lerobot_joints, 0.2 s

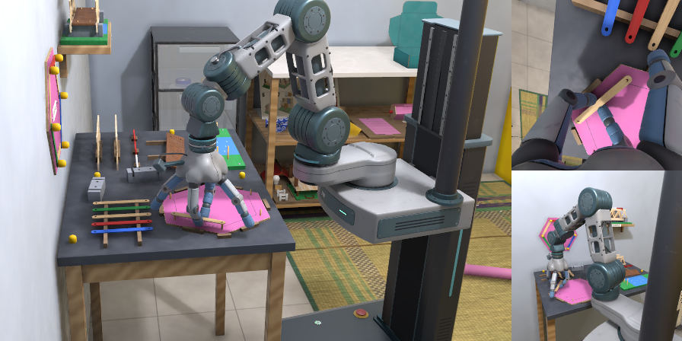R joints -9 -3 7 123 0 49 141, 537 91 808, 0 0 -100, -62 -78 0, 10, tips 0 -14 157, 111 0 148, 0 15 157, -111 0 148. Torso joints 462. Camera 903 1321 1442, -34 -86 -38, -93 35 4
{"j1.pos": -8.8, "j2.pos": -3.4, "j3.pos": 7.4, "j4.pos": 122.9, "j5.pos": 0.1, "j6.pos": 49.2, "j7.pos": 140.6, "grip.pos": 6, "thumb_x.pos": 0.0, "thumb_y.pos": -13.8, "thumb_z.pos": 157.3, "index_x.pos": 111.0, "index_y.pos": 0.0, "index_z.pos": 147.8, "middle_x.pos": 0.0, "middle_y.pos": 15.0, "middle_z.pos": 157.4, "ring_x.pos": -111.0, "ring_y.pos": 0.0, "ring_z.pos": 147.8, "t1.pos": 462.3}

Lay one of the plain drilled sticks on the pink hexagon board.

{"j1.pos": -8.8, "j2.pos": -3.4, "j3.pos": 7.7, "j4.pos": 123.1, "j5.pos": 0.1, "j6.pos": 48.6, "j7.pos": 140.6, "grip.pos": 0, "thumb_x.pos": 0.0, "thumb_y.pos": -10.5, "thumb_z.pos": 155.9, "index_x.pos": 111.0, "index_y.pos": 0.0, "index_z.pos": 147.8, "middle_x.pos": 0.0, "middle_y.pos": 9.6, "middle_z.pos": 155.0, "ring_x.pos": -111.0, "ring_y.pos": 0.0, "ring_z.pos": 147.8, "t1.pos": 462.3}
